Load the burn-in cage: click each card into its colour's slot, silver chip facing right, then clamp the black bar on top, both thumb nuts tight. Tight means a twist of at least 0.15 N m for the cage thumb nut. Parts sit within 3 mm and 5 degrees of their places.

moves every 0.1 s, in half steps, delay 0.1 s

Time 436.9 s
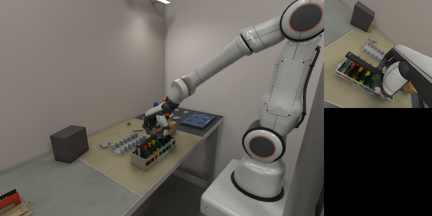C517 R492596441499600500419500559005t524549654i525585656m509564589r485560580l469559572e593478374

Rt500498500i500502500
R502500501t501498500i500502500
R502498501t500497500i499503500
R502484501t500492500i499509500m500498506r500500504l501498503
R502468501t499489500i498512500m500499508r500498505l501496505
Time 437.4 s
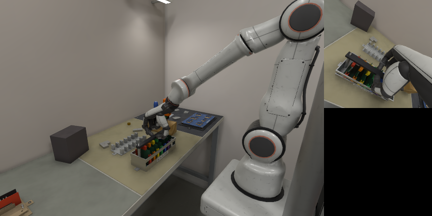C517 R492596441500600500419500559010t525545654i525588656m509564589r485560580l469559573e594478373

R500456500t499491501i499508500m500500508r501496506l500499506
R500450500m499500509r500498507l500499504
R500454500498500499500m499499507r500499506
R502462501m500499505r500501505l501500502
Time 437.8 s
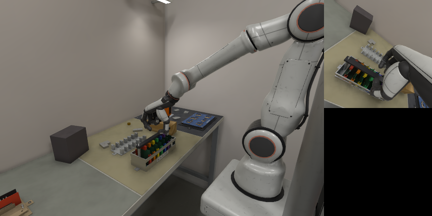C517 R492586441499600500419499559024t523535655i524598656m509562602r486557589l469556579e598479370

R502478501r500500503l501501504
Rm500500502r500500503l501500502
R500500500l500500502
Rl500499502
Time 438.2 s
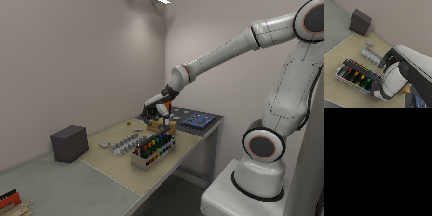C517 R492582441500600499419500559024t523534655i524598656m509562605r486557593l470556582e599479369

Ri500500501
Rt500497505i500504507m500500506
Rt500484516i501521519m499502528
Rt501466521i506539520m498531558
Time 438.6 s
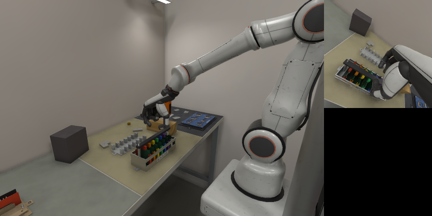C517 R492582441500600499419500559034t523529663i523607667m508561617r486557594l469555584e599479369

Rt500460514i509540511m500577561
Rt498468503i508521502m502572537
Rm502551510
Ri502503499m501521500
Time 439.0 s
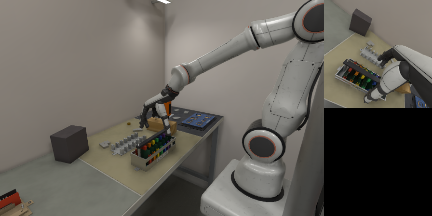C517 R492582441500600499419500559136t522486676i533645678m509640679r486557594l469555584e599479369

hold
hold
R496492502499492502500t500510502i500493501m500494500
R490486502499482502500t500516502i500487501m500488500
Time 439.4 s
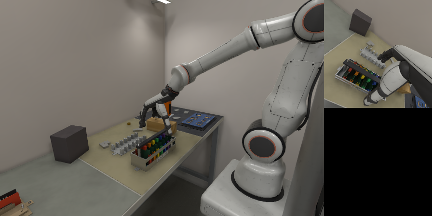C517 R492582441499600499418500557137t522487676i534646678m509648678r486557594l469555584e598479370

R487482503497476503500t499515501i500486501m500489500
R486480501496472502500t499510500i500489500m500489500
R483478502496470502500t500510500i500489500m500489500
R482480503495472503500t500511500i500490500m500489500
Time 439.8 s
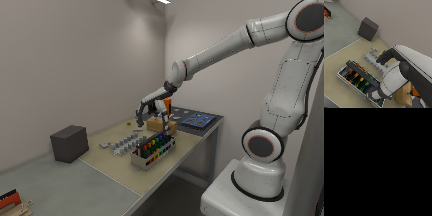C517 R488577442499600497407500536100t521507677i534626678m509629678r486557594l469555584e595478372

R483480504496472505500t500510500i500489500m500488500
R483482504496470505500t500509500i500489500m500488500
R483486502495470503500t500508500i500489500m500488500
R483490502496472502500t500508500i500488500m500488500
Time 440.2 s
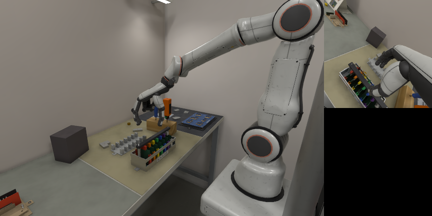C517 R484574442498600494401499517076t521517677i534613678m509616678r486557594l469555584e589478376

R483494504496472502500t500509500i500488500m500487500
R485496503494472501500t500509500i500487500m500487500
R483498504494470501500t500510500i500494500m500488500
R482498503496470502500t500511500i500495500m500494500
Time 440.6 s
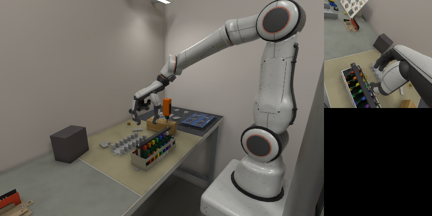C517 R480573443499600491400499495049t521529677i534598678m509599678r486557594l469555584e581478384

R483500502496472502500t500502499i500496499m500498499l501500500
R485500503494472501500t501507498i500493499m500495498r500500497l501500498
R485500503494470501500t500501500i500499500m500499500r499500500l501500500
R483500502494470501500t500508499i500498500m500497500r500500499l500500499
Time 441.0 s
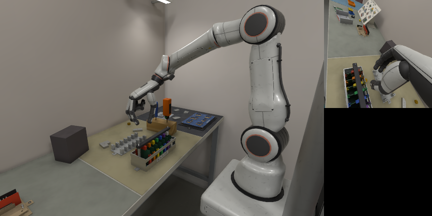C517 R476573443501599488404498472036t522536676i534593678m509594677r486557593l470556583e573480393

R483504502494472501500t499499501i500503501m500502501r500500501l500500502
R485512503496472499500t500500501i500502500l500500501
R483522502496472499500
R484532500496476499500
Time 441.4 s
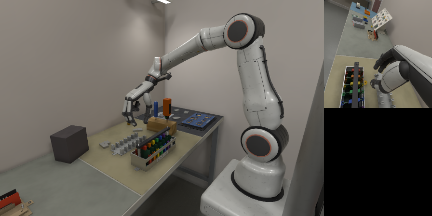C517 R473576443505599486412497452037t521537677i534595678m509596678r486557594l470555584e564483402

R489540501497480500500
R492542501497484500500
R494542501498488499500
R496542499498490499500
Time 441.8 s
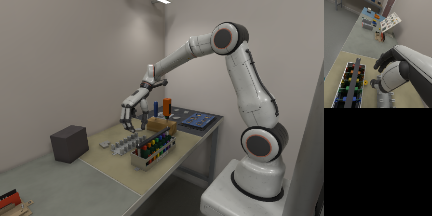C517 R470585444508599485419497441037t521537677i534595678m509596678r486557594l470555584e557488408

R496542499499490502500
R497540500499492502500
R497540500500492500500
R497542500500492500500
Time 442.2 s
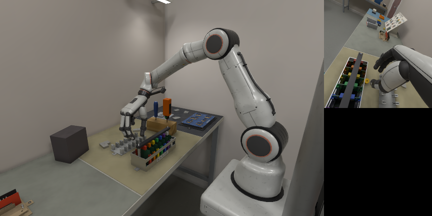C517 R469595444509598484424496435037t521537677i534595678m509596678r486557594l470555584e552492413

R497542500500492500500
R497540500500492500500
R498538499
R500534497
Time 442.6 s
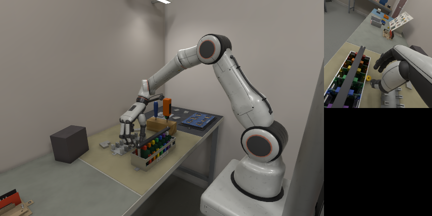C517 R468604444510598484427497431037t521537677i534596678m509596678r486557594l470555584e548496416

R501520498
hold
hold
hold
hold
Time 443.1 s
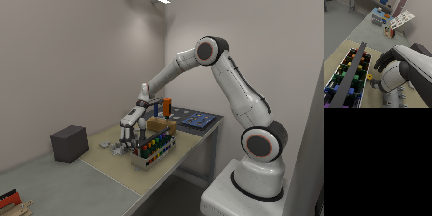C517 R468607444510598485427497431037t521537677i534596678m509596678r486557594l470555584e547496417

R510512498499498502500t500502499i500498500m500498500
R516524493t500506499i500499500r500500499
R516528493t500502500i500499500r500500501
R512522495i500499500
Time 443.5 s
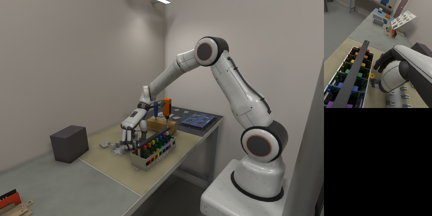C517 R470611443509598484428496431032t522541676i534594678m509594678r486557593l470555584e547497417

R509520495t500498500
R507518495502500501500
R504510498
hold
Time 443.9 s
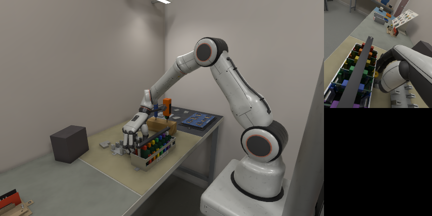C517 R471615442509598485428496431033t522539676i534593678m509594678r486557594l470555585e547497418

hold
R503502500
R503504500
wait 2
R501502498
R503500500t500502500i500498500m500497500
Rt500504500i500496500m500495500
R503500500i500495500
Rt500504500i500495500m500495500
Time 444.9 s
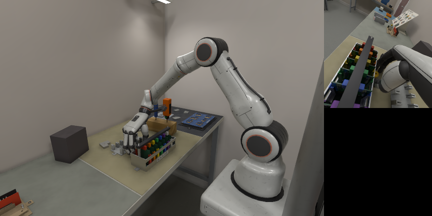C517 R471615442509598485428496431028t522542676i534590678m509591678r486557594l470555585e547497418

Rt499503500i500495500m500495500
Rt499503500i500495500m500494500
Rt500503500i500495500m500494499
Rt500499500i500500499m500494499
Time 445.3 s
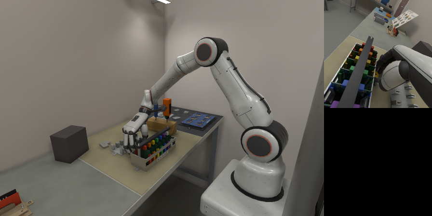C517 R471615442509598485428495431019t521545677i534585678m509587678r486557594l470555585e547497418

Ri500501500m500494500
hold
Rt501505499i499498500m500500499r500500499
Rt501509498i499495499m499499498r500501496l501500497
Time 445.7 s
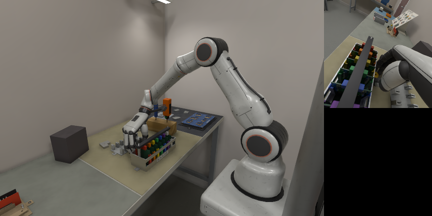C517 R471615442509598485428496431018t521544676i534585678m509583678r486557594l470555584e547497418

R503502500t501512497i499494498m499497497r500500496l501501496
R493500505t501509497r500500496
R485498511t501508498m500496499r500500496l501501496
R481498513r500500496
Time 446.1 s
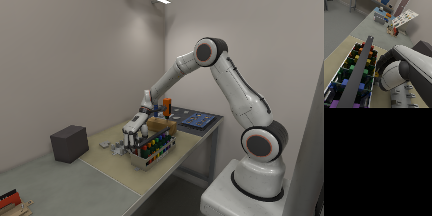C517 R470616443509598485428496431015t521547676i534584678m508583677r486557589l470556581e545498419

R484500510r500501496l500501497
R491498505t501509498r500501496l500501497
hold
Rr499501496l500501497
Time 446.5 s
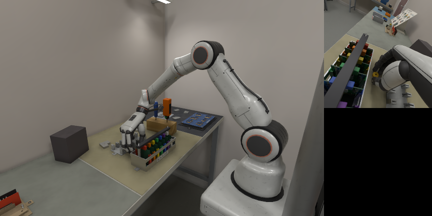C517 R467615445509598485428496431015t521547676i534584678m509582677r486558584l470558576e544500420

Rt500506499i499497499m500499499l500501497
Rr500501497
Rr500502498
Rt501503500i500498500m500499500r500501500
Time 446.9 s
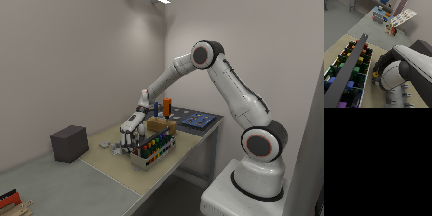C517 R467615445509598485428496431016t521547676i533584678m509583677r486559580l469559573e544500420

Rt501500500i500499500m500499500r500499501l500500501
Rt500499500i500501500m500501500
R503500500t500498500
Rt500498500i500502500m500502500
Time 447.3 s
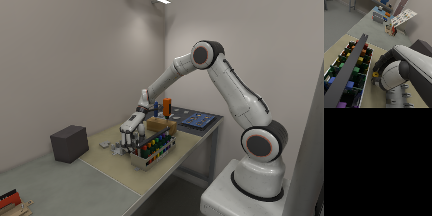C517 R467615445509598485428496431019t521545677i534586678m509584677r486558581l469559574e544500420

Rt500497500i500503500m500503500
Rt500492500i500507500m500510500r500500504l501498503
Rt500491500r500499505
Rt501491500m500505501l501496505
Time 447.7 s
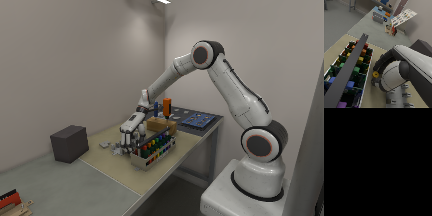C517 R467615445509598485428496431031t521540676i534592678m509593677r486558585l469557576e544500420

Rr500500503l501497504
R503500500502500501500r500500503l501498504
R504500498506498505500t500500501r500500503
R505500497511496512500t500501500r499500506l500501504
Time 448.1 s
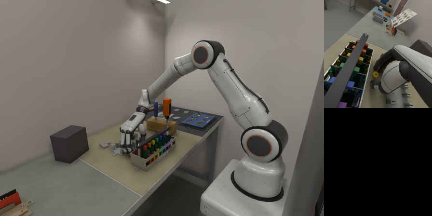C517 R467615445508599486428496430037t522535676i534593678m509594678r486557589l470554581e545499419

R508500494516496516500t500506499i500498499m500497499r499500504l500502502
R508500494514496514500t499504500i500501500m500500499r500500503l500501502
R507500495511496512500i500501500m500501500
R504500498506496508500
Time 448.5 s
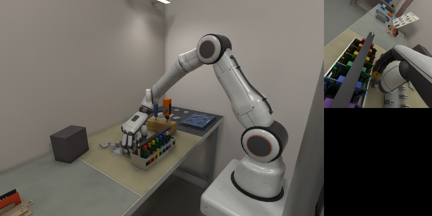C517 R468615445498600497431496428033t523539677i534593678m509593677r486557593l470555584e549494415

Rt498501500
hold
Rt498503500i500498500m500497500
Rt498505500i500495500m500495500
Rt499505500m500495500
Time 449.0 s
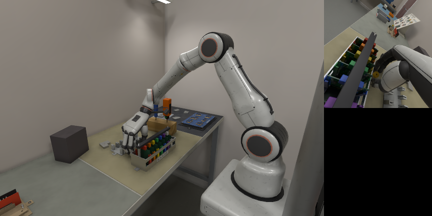C517 R468615444497600498432497427031t523540677i534592678m509592678r486557593l470555584e550493414

Rt499506500i500495500m500495500
R498502499500500503500t499507499i500495500m500495500
Rt498508499i500495500m500495500
Rt498507499i500495500m500495500
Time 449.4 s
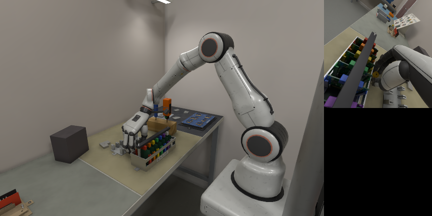C517 R468615445496600499432497427020t522544677i534585678m509585678r486557593l470555584e550493414

Rt499503500i500495500m500495500
R501502498t499505498i500499499m500499499
Rt500511497i499497499m500497498r500501497l501501498
Rt501517495i498495498m500495497r500500496l501501496
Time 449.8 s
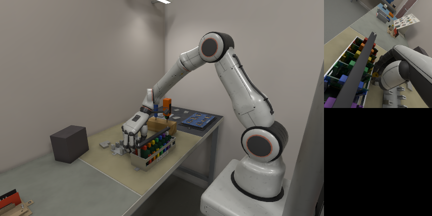C517 R468615445496600499432497427017t522545677i534583678m509583678r486557593l470555584e550493414

Rt501517495i498493498m499493497r500500496
Rr500500496l501501496
Rr500500496l501501497
Ri499492497m500493497r500501496l500501497
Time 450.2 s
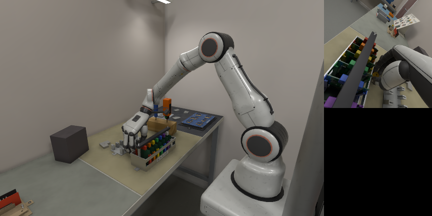C517 R468615445496600499432496427015t522547676i533583678m508583678r486557588l470557579e550493414

Rr500501496l500501497
hold
R501496498r499501496l500501497
R503480497498502499500
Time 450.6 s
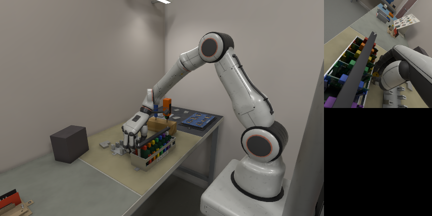C517 R468615445496600499432496427014t522547676i534582678m509583678r486558583l470558575e550493414

R503456497500504500500
R504426493500508500500r500502498l500501498
R505402488500514500500
R504390485500520500500
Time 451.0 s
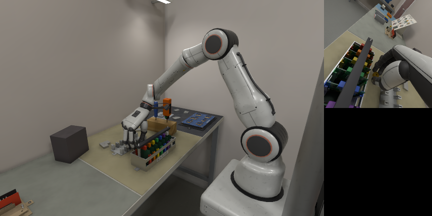C517 R468604443496600499428496430014t522547676i534582678m509583678r486560580l469559572e556488407

R507386482500526500500
R510400469498542499500
R513424459497556500500
R514458455499562502500
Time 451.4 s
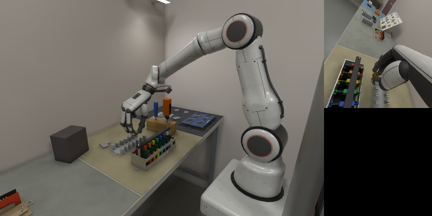C517 R469581438496600499412496452014t522547676i534582678m509583678r486560580l469560572e572480392

R514486455500562500500
R513500459500556500500
R511500468500544500500
R509500474500536500500
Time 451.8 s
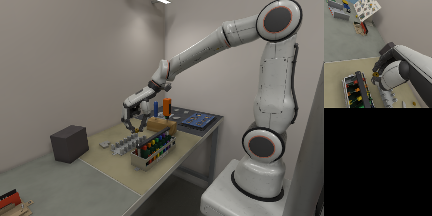C517 R472578429495600500400495494014t522547676i534582678m509583678r486560580l469560572e587478379

R508502475500534500500
R508502475500532500500
R508500478501532498500
R507498479501530498500
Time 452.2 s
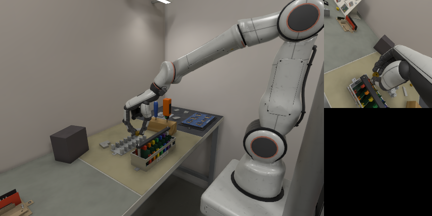C517 R473579424496600501402496520014t522547676i534582678m509583678r486560580l469560572e595478374

R505498481500528500500
R505500481500526500500
R507500479500528500500
R506504484502524501500
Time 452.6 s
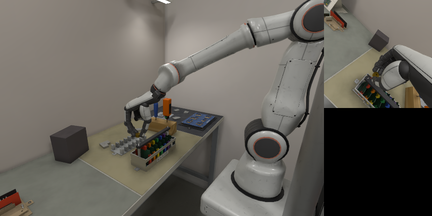C517 R474578419496600502408495540014t522547676i534582678m509583678r486560580l469560572e600479374

R503516490502518501500
R502522494500510500500
R503516497
hold
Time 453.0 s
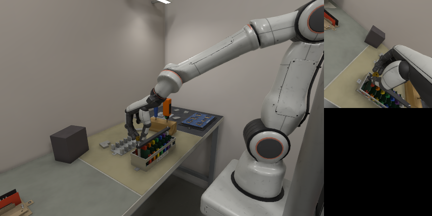C517 R475582417496600503414495550014t522547676i534582678m509583678r486560580l469560572e600479375

hold
R500506503t501517495i498491497m500491496
R500512503t502519494m500490496r499501499
R500514503t502520494i498490497
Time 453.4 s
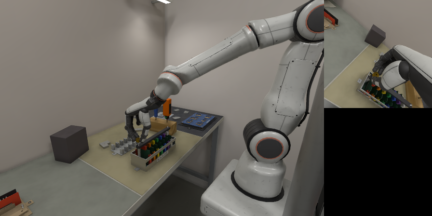C517 R475584417496600503414495550014t522547676i534582678m509582678r486561579l469560572e599479375

R502512501
R502512501
R503512500500504500500
R503508500500516500500
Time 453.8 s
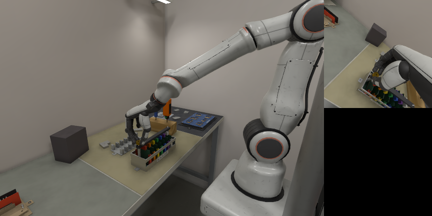C517 R475586417496600503414495551014t522547677i534582678m509582678r485561579l469560572e597478376

R503506500500528500500
R500506500500534500500
R500506500500538497500
R500504500500550497500
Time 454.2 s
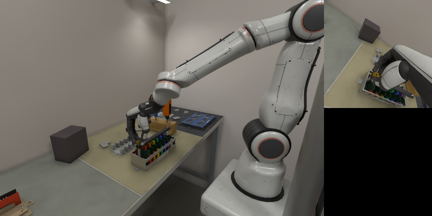C517 R475586417496600503429495570014t522547676i534582678m509582678r485561579l469560572e595478377

R500504500500564500500
R500504500502572501500
R499504502501574498500
R499504502500574497500
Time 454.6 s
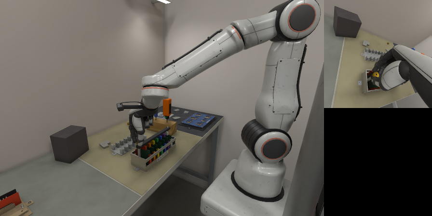C517 R474586417497600504473495596014t522547677i534582678m509582678r485561579l469560572e583478379

R499504502500572497500
R499502502500572497500
R499502502498570499500
R499498502500550500500
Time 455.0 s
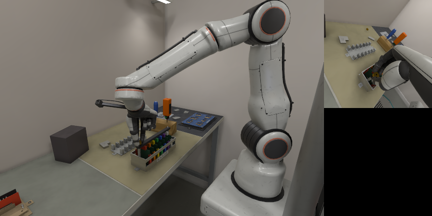C517 R474586417500600504526496596014t521547677i534582678m509582678r485561579l469560572e565480379

R500492500501520498500
R502490501
hold
hold
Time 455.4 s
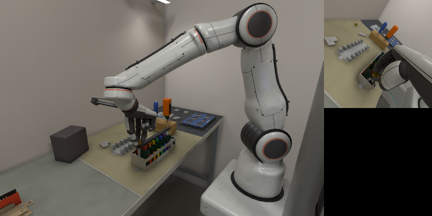C517 R474586417501600505534495594014t521547677i534582678m509583678r485561579l469560572e562481379

Rt502512497i499494498m499494497
R505494504t500502500i500499500m500499500
R506494505t500499500i500501500m500501500
R509496508t500500499i500502500m500502500
R511500509t500500499i500503500m500503500
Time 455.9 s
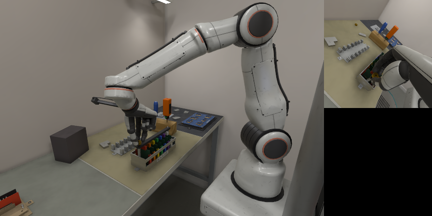C517 R475585418501600505534495594020t521542678i534583678m509584678r485561579l469560572e563481379

R512502510t500501499i500503500m500503500
R512502510t500498499i500508500m500508500r500498503l501498503
R510504513497502500500t499495499i500512500m500512500r500498505l500498505
R497504523494498501500t499496498r501496507l501497508
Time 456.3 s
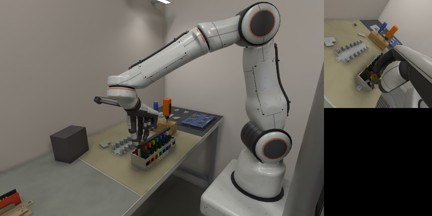C517 R476586420500600504535496594037t522534677i534592678m509593678r486559582l469558575e564480380

R485502534493494502500r500498508l501498507
R491502542494494501500t501503499l501500504
R509502546499494502500t502509499r500501505l501500502
R529500537500494500500t500513499r500500503l500500502
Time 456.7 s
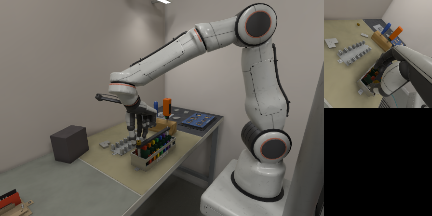C517 R474586427499600500531500595053t526523677i534597678m509597678r486557591l469556581e564481382

R546500520500494500500t495515499r500500503l500500502
R548502493501494498500t490511499l500500502
R540502473503492500500t492504499
R516500461500492500500t499499501l501499501
